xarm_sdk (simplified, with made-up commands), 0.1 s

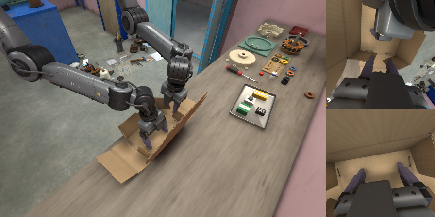R 580 -22 798, 28 2 -96, 6 -100 0, 94. L 547 101 868, -9 -1 -100, -99 -6 9, 38. Base. Camera 827 -270 1409, -42 48 -77, 74 68 2
right.set_servo_cartesian([580.2, -21.7, 798.1, 180.0, -16.4, 3.4])
right.set_gripper_position(847)
left.set_servo_cartesian([546.6, 100.5, 868.0, 175.1, -0.1, -86.6])
left.set_gripper_position(347)
base.move(0.0, 0.0, 0.0)

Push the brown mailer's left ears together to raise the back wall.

right.set_servo_cartesian([574.6, -21.6, 786.0, 179.9, -16.1, 4.2])
right.set_gripper_position(850)
left.set_servo_cartesian([544.0, 106.6, 874.0, 173.6, 0.0, -86.6])
left.set_gripper_position(705)
base.move(-0.2, 0.0, 0.0)
